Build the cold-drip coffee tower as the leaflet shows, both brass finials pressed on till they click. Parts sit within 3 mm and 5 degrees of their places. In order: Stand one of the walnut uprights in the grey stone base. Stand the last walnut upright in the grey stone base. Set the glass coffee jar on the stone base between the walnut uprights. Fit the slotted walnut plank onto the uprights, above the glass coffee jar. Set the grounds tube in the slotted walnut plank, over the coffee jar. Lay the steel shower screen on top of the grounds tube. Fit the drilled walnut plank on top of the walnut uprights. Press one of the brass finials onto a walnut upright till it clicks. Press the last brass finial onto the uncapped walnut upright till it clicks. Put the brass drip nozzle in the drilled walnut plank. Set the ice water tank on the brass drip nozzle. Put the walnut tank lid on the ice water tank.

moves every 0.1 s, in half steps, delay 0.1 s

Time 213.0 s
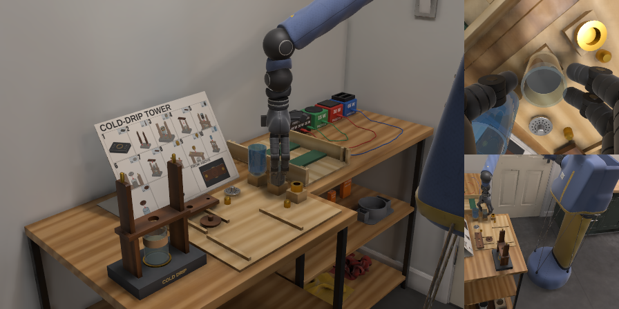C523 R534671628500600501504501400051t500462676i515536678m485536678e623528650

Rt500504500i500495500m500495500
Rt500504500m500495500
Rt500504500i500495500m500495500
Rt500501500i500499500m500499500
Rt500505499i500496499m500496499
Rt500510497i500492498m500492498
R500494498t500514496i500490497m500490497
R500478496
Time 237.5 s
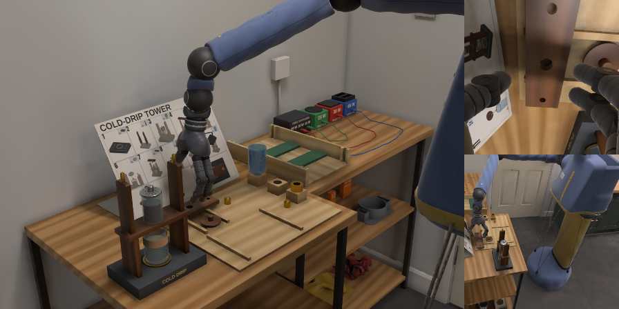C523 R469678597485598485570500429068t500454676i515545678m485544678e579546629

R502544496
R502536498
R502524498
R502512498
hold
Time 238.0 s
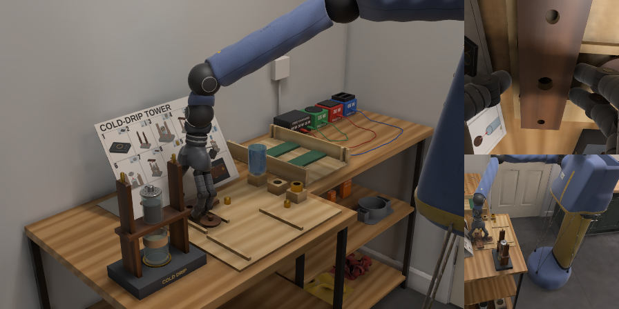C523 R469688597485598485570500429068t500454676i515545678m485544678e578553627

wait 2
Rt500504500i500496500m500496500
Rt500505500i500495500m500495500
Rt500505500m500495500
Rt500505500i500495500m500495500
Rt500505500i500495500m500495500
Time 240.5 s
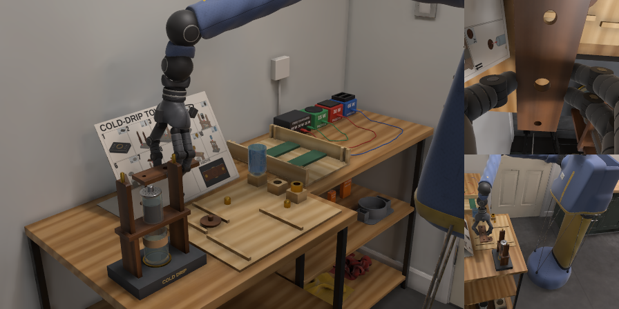C523 R457648577485598485570500429052t500463676i515538678m485537678e569530621

R464420426
R466420426
R470422419
R474428417
R482438415
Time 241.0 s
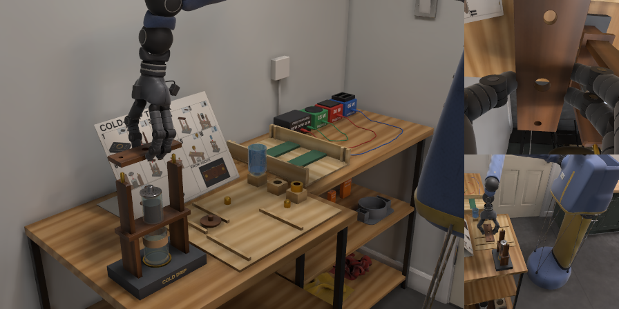C523 R448627558485598485570500429052t500463676i515538678m485537678e560519610

R492450418e474474463
R504472432
R514490451
R513500475
R506498492
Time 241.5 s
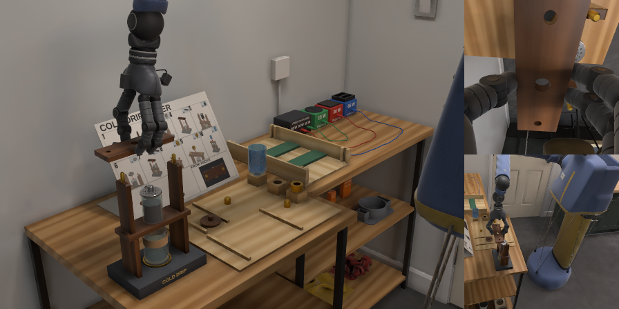C523 R447617539485598486570500429052t500463676i515538678m485537678e554513603

hold
hold
R500498496
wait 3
R502500496
hold
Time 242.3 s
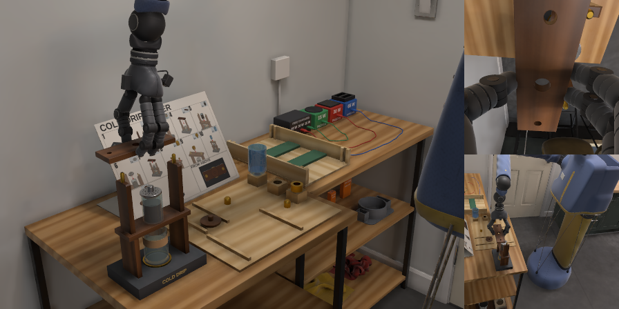C523 R447617539485598485570500429052t500463676i515538678m485537678e554513603

R500498496
hold
R505498490
R517500479500498500500
R525502471
R530504464500498498500
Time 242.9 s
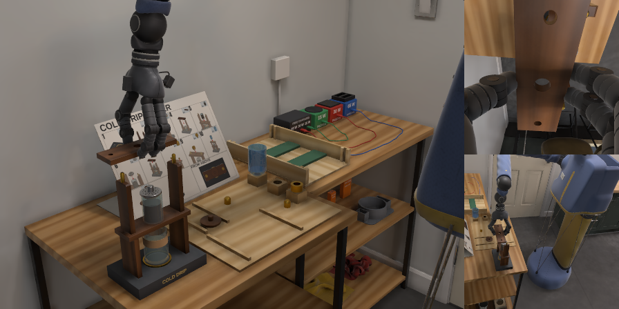C523 R449617537485598485571500429052t500463676i515538678m485537678e555514603

R528508467500498498500
R519514475
R509512488
hold
hold
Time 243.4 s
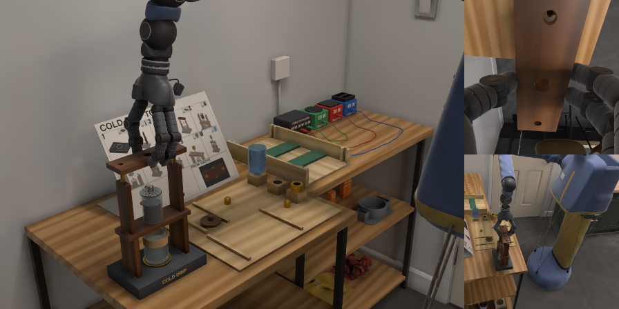C523 R455620530486598485571500430052t500463676i515538678m485537678e555515604

hold
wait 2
R500502496
R500504496
R502506496
R502508498
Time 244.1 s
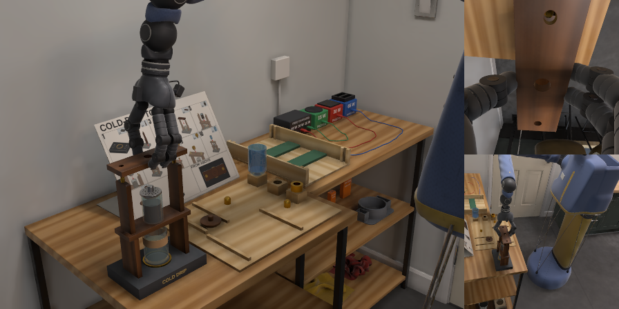C523 R455621530486598485571499430052t500463676i515538678m485537678e555516604

R500516498
R500520496
R500522496
R500520496
R500512496
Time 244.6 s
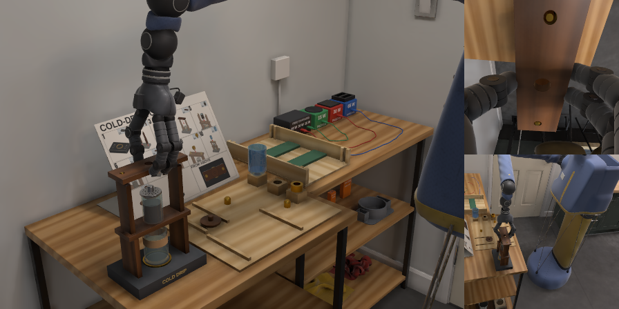C523 R455626531486598485571499430052t500463676i515538678m485537678e554519604

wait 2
Rt500519495i500484496m500484496
R500496496t500506499i500495499m500494499
Rt500499500i500501500m500501500
Rt500498500i500502500m500502500
Rt500498500i500503500m500503500
Rt500497500i500504500m500504500
Rt500493500i500506500m500506500
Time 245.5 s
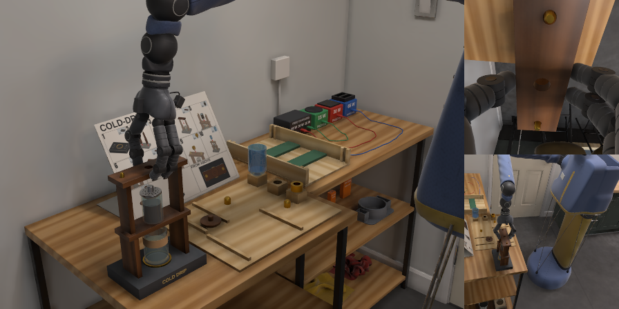C523 R455627530486598485571499430057t500460676i515540678m485539678e554520604

R500496498t500494500i500504500e498494496
R500484498m500503500
R502468498
R504452500
R506442508502498500500
